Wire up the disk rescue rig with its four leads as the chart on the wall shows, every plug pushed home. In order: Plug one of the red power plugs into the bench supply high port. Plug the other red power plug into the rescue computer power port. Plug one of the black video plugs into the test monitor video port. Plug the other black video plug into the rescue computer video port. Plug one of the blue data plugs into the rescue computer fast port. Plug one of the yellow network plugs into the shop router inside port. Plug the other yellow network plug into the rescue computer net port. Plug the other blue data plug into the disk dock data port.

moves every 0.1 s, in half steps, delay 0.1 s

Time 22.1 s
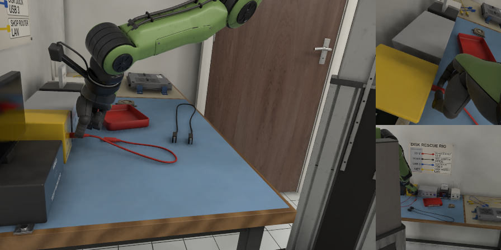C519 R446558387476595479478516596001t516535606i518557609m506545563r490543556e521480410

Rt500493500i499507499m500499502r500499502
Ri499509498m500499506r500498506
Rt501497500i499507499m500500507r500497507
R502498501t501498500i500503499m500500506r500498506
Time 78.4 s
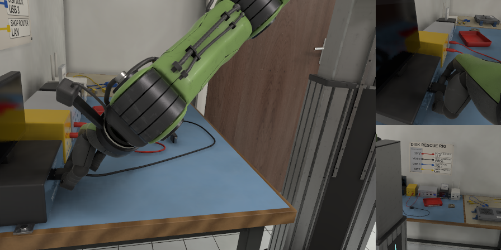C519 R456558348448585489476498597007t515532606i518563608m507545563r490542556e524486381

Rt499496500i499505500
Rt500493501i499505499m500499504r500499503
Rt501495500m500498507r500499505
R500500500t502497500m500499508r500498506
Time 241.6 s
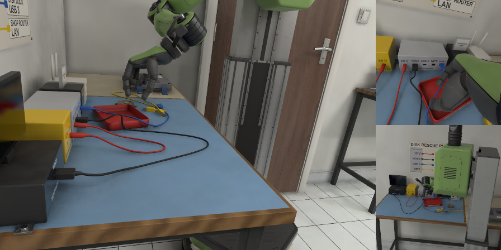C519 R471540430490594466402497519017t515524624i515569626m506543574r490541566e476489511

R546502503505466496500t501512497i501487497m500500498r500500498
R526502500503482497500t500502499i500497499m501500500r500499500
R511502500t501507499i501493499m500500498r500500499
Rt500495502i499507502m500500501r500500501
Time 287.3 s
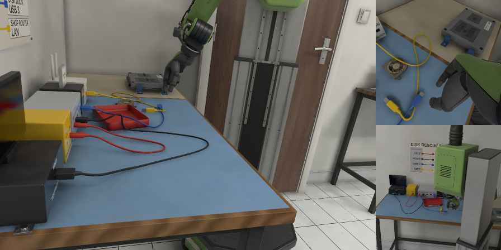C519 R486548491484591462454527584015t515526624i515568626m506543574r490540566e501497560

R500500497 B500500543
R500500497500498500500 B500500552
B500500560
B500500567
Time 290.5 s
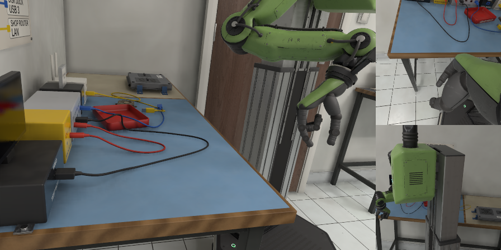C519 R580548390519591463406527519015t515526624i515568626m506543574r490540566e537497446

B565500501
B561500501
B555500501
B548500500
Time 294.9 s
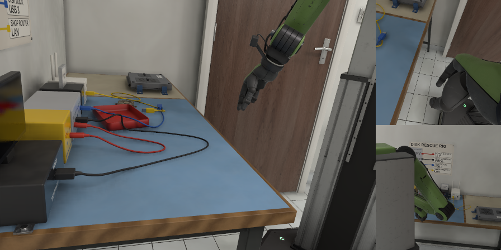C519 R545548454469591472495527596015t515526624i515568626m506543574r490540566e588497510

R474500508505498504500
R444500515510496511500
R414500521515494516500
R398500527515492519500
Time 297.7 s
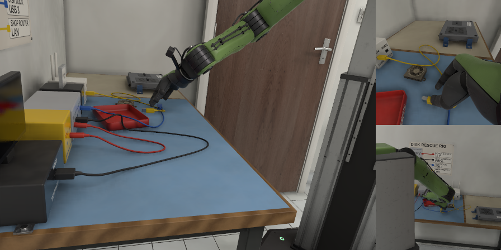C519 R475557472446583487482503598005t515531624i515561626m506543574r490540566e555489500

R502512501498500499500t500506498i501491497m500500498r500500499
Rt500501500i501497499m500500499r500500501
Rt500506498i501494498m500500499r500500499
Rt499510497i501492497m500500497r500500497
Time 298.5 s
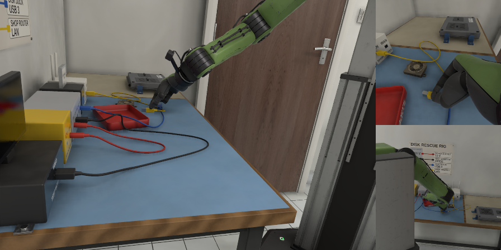C519 R475559471447583485481505598000t517537623i518549622m506544570r490540563e555490499

Rt498494502i498512503r500500503
R500494500i498511502m500500502r500500503
Rm500500502
Rt500498500m500500502
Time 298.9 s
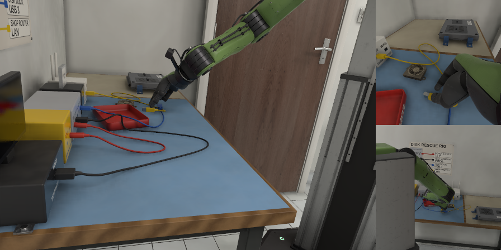C519 R475557472446583487482504598004t515533624i516560625m506543573r490540566e555489500

hold
Rt500499500
Rt500502500i500498500
R502498501500504500500t501508498i501494498m500500499r500500499
R503500504500510500500t500503500i500498500m499500500r500499500
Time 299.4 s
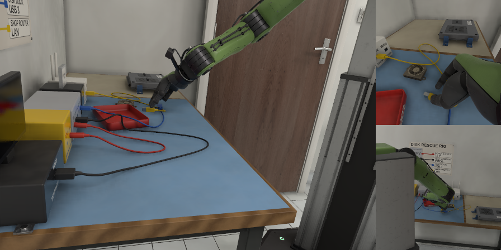C519 R475557472446583487482504598006t515532624i515561625m506544574r490540566e555489500

R502500505500514500500t501508498i501493498m500500499r500500499
R502500505499514502500t500498501i500502501m500500501r500500501
R500502504500510500500t500505499i501495499m500500499r500500499
R501506503t499496501i499504501m500500501r500500501
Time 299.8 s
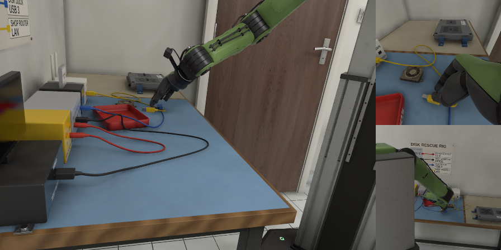C519 R475557473445583491490504599000t516539623i516556624m506544574r490540565e555491498

R500510500498500499500
R500510500i499504501
R500510500t499494502
Rt497493502
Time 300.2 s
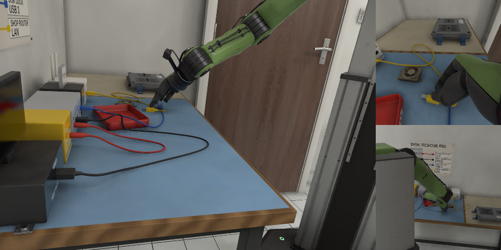C519 R476558474445583492492505600000t517539623i516559625m506544575r490540566e555491497

R497508501
Rt495491502
Rt495490502
R496506500501500498500t494489502
R496504498t493488502
R498504490
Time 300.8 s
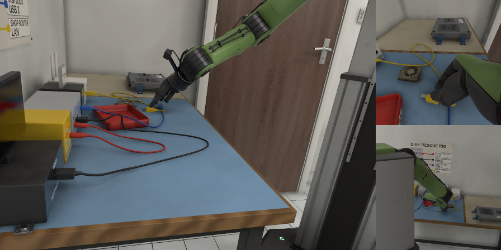C519 R476558473445583492492505600000t518538623i516559625m506544575r490540566e555491497

R500504487499498497500t492488502
R501506485t492489502
R500504491498500499500t498499501
R502504492498500499500t503506499
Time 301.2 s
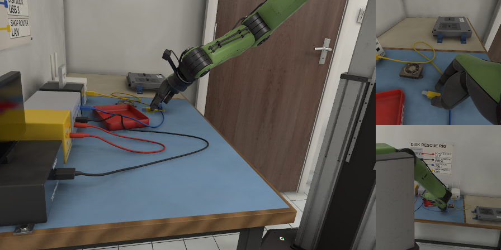C519 R476559471446584491491506599010t510526625i516559625m506544575r490540566e555493495

R502504492498500499500t504507499
R502506492498500499500t504505499
R502508492498500499500t502503500
R501508494498500499500
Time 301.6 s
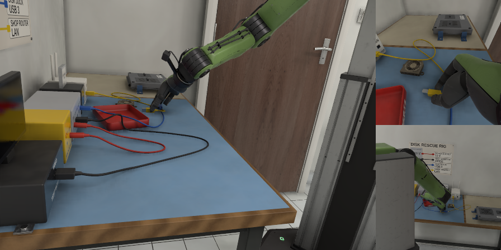C519 R476560469447584490492507599004t514533625i516559625m506544575r490540566e555493494

R501504494498500499500t500503499i500497499m500500499
R501502494t501507498i501493498m500500497r500500498
R501502494t501508497i501492497r500500497
Rt501505499i501495499m500500497
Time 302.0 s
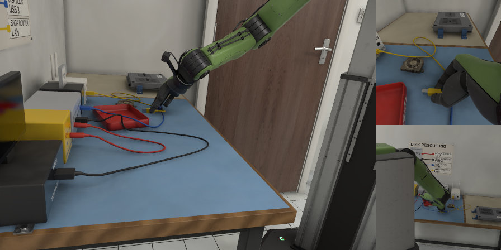C519 R476561468447584489492508599002t515535624i516559625m506544574r490540566e555494493

Rm500500497r500500497
Rt501505499i501495499m500500497r500500497
Rm500500497
R499502497t500504499i500496499
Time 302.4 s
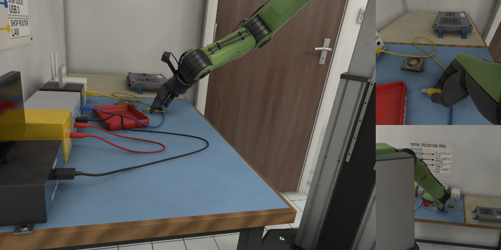C519 R476561468448584489492508599001t515535624i516558625m506544569r490540561e555494493

Rt500501500i500499500m500500501r500500501
R499502497500500500500t500499500i500501500
R500502500t500498500i500502500
Rt500498500i499503500
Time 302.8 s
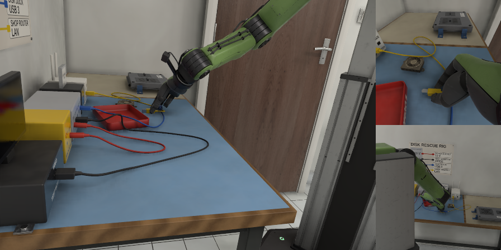C519 R476561468448584488492509599003t515533625i516559625m506544570r490540562e555494493

Ri499502500
hold
Ri500503500
R500498500
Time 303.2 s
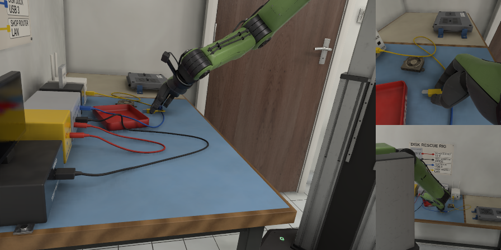C519 R476561468448584488492509599005t515532625i516560625m506544570r490540562e555494493

R500484500502500501500
R500468500505500504500t501499500
R500474500m500500502r500500502
R501490498t500499500r500500503
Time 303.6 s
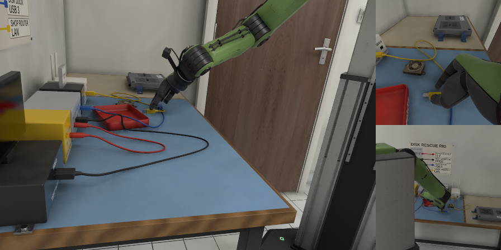C519 R476557468446584490492507599006t515532625i516562625m506544570r490540562e555493494

Rm500500502r500500503
Rm500500502r500500502
R499500502500498500500t500503500i500498501
R498500508502486501500i500497501m500500502r500500501
R497502512502472501500i499500500
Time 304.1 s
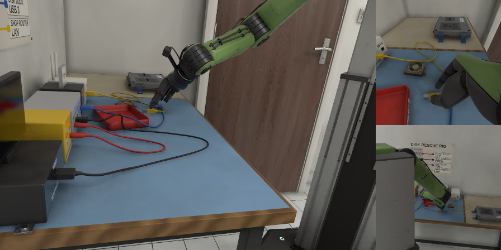C519 R476557468446584490491506599006t515532625i516563625m506544573r490540565e555493495

R495502515502466501500t500508498i500493498m500500499r500500499
R496502513502466501500t500501500i500499500m500499500r500500501
R498502508502478501500t500499500r500500501
Rm500500501r500500501
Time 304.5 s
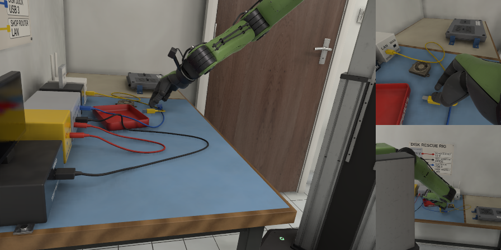C519 R475557470449583480470504595000t515538624i516558625m506544574r490540565e555487503

hold
hold
R501504498
R501508498498500499500
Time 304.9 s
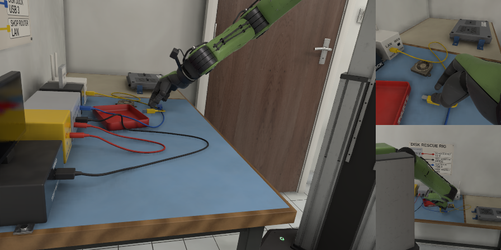C519 R475557470449584478466504594002t515535624i516559626m506544574r490540567e555486504

R501510498
R500510500499500497500
R499510502
Rt497497501
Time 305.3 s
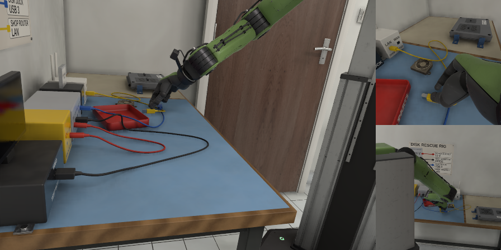C519 R476558470450584477466505594000t517536624i516559626m506544575r490540567e556487503

Rt496496501
Rt495495502
Rt494495502
R495504502t493494502
R496502500t492493501
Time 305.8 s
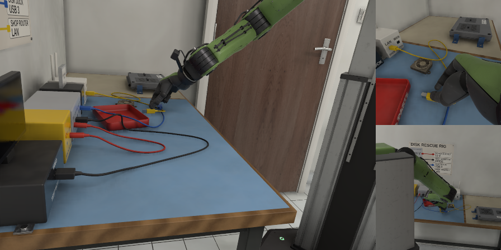C519 R476558469450583477466505594000t518538624i516559626m506544575r490540567e556487503

R498502495
R502502492t492492501
R502504492
R503502493
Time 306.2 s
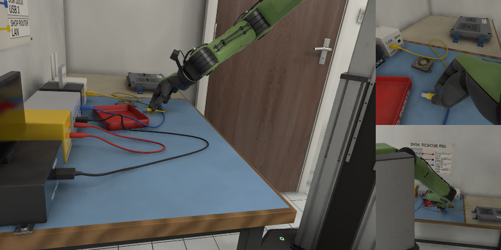C519 R476559468451584477466506594006t512531625i516559626m506544575r490540567e556488503

R505504494498500499500t499500500
R503504493498500499500
R502506492499500497500t503503500
R501508494t505504499
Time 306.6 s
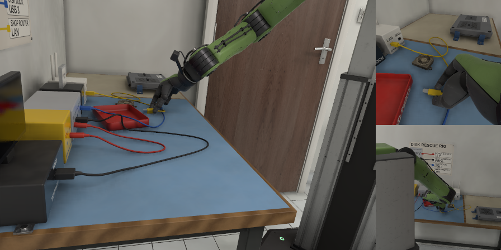C519 R477559467452584477466507594006t510530625i516560626m506544575r490540567e556489502

R503508495498500499500
R502508496498500499500
R502504496
R503502495
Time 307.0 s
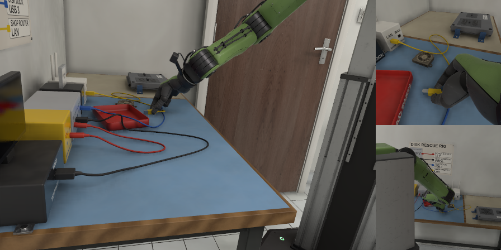C519 R477561466452585476467508594003t515534624i516560626m506544575r490540567e557490501

Ri499499499
R503504495
Ri500497499
R502502496500498500500
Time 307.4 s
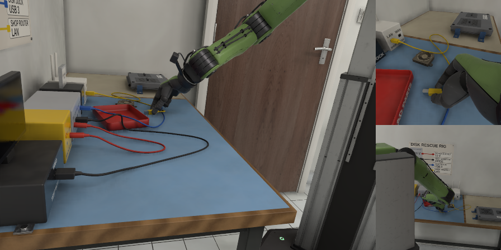C519 R477561465453585476467508594003t515534624i515561626m506544575r490540567e557490500

Rt500503500i500495499m500500499r500500499
Rt501508498i501491497m500500497r500500497
R501500498t501511496i502489496
R501484498501500503500t501506498i501493498m500500497r500500497
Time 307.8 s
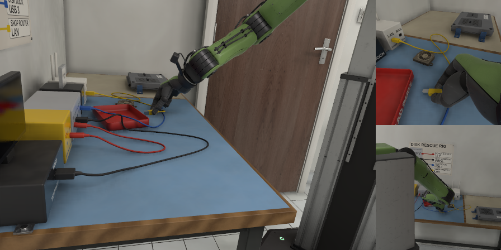C519 R478561465453585475466508594001t515535624i516559625m507544573r490540565e557490501

R501468498505500504500t500502499i500498499m500500497r500500497
R503472495509496500500m500500497r500500497
R504488491512492494500m500500497r500501498
R505496489513490491500t500504499i500496499
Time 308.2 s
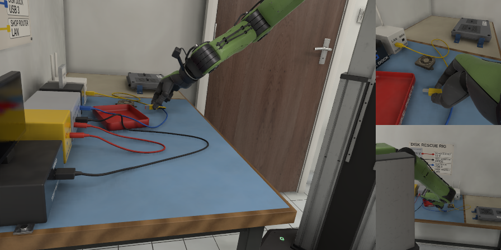C519 R478556464453586478464504593002t515535624i516559625m507544569r490540561e556489502

R505498489513492491500t501505499i501495499m500500498r500501498
R503498493508494493500t501506498i501494498m500500497
Rr500501498
R500500500500500500500t500505499
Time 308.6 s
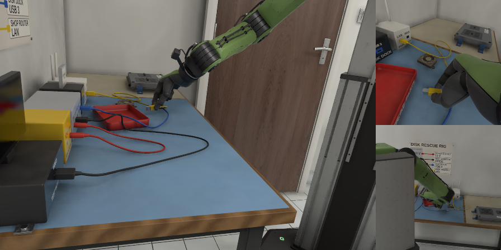C519 R479556462459589482459499591001t515535624i516559625m507544566r490542559e556490500

hold
Rt501506499r500500499
Rm500500499
Ri501495499
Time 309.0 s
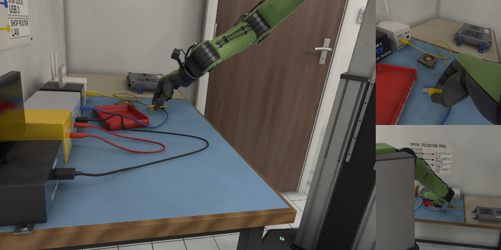C519 R479556462459589482459500591001t515535624i516558625m507544565r490542558e556490500

Rt500506498
Rt500505499
Rt500503499i500495499m500500501
Rt500502499i500497499r500500501
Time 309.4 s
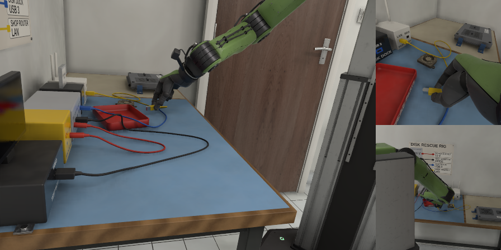C519 R479556462459589482459500591001t515535624i516559625m507544565r490542558e556490500

Rm500500502r500500502
Rm500500502
R498506504r500499502
R495518511501500498500
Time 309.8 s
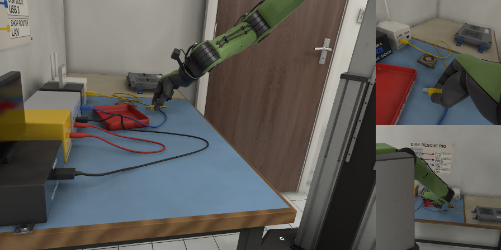C519 R479557463459589482459500591002t515535624i516559625m507544567r490542560e556490500

R493524514
R497520512499500497500t500504499i501496499
R500514504r500500499
hold
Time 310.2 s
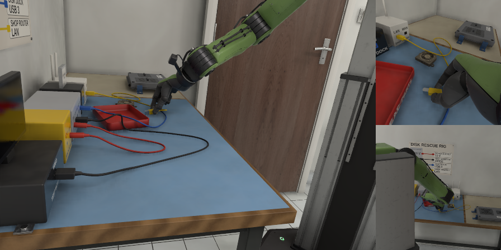C519 R478561465460590482459500591002t515535624i516559625m507544567r490541560e556491499

hold
R500500500
hold
Rt500502500i500498500
Rt500499500i500500501
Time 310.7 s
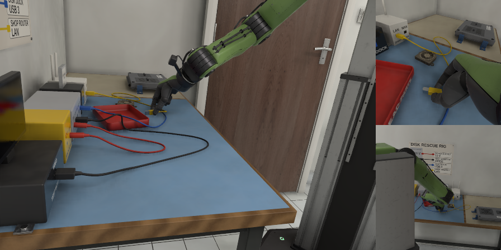C519 R478561465460590482459501591001t516535624i516559625m507544567r490541559e556491499

Rt500498500i500501500
Rt500497500i500503500
Ri500503499
hold
hold
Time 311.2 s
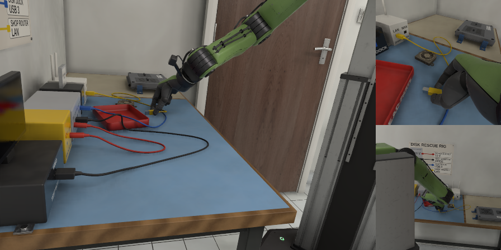C519 R478561465461590482459501591005t515533624i516562625m507544567r490541559e556491499

Rt500498500
hold
hold
R500490500501500503500
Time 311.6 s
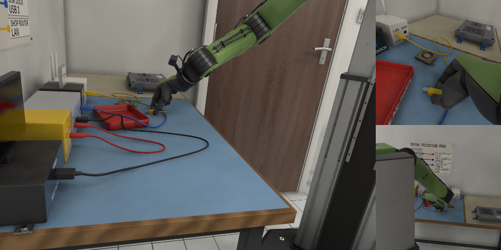C519 R478561465461590482459501591006t516532624i516562625m507544567r490541559e556491499

R500470500502500505500
R500466500m500500502r500500502
R500482500504500502500i499501500m500499504r500499504
Rt500499500m499499505r500499505
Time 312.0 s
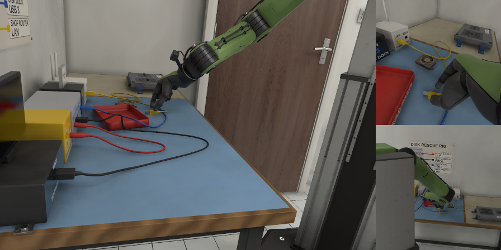C519 R478557465458589483459499591007t515531624i516562625m507544567r490541560e555489501

R501500498500500500500r500499504
Rr500500503
R500500500m500500502
R501500498
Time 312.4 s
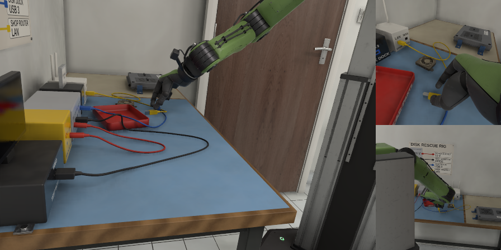C519 R478556465458589483459498591008t515530624i515564625m506543572r490540566e555489501

R503500493498500499500t501511497i502490497m500501500r500500499
R508500488t500501501i500498501m500501501r500500501
R508498488498500499500t500509498i501491498m500501500r500500499
R507498490t502522491i503479490m500500498r500500498
